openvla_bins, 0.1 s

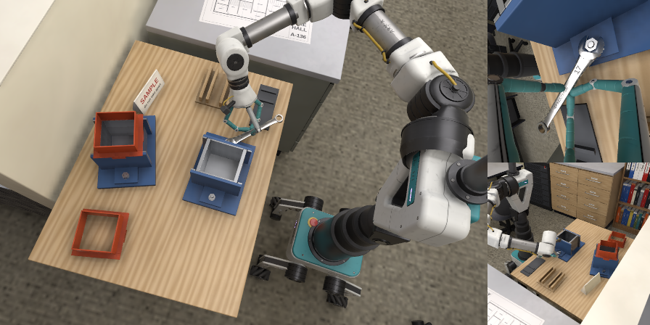R 29 -83 1079, 20 70 69, -39 -59 71, 9, tips 0 -14 167, 4 7 163, -6 7 163. Base. Camera 987, 10 -35 -93

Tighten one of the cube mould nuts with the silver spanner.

128 130 127 129 130 134 0 128 128 128 128 128 128 128 128 128 128 128 128
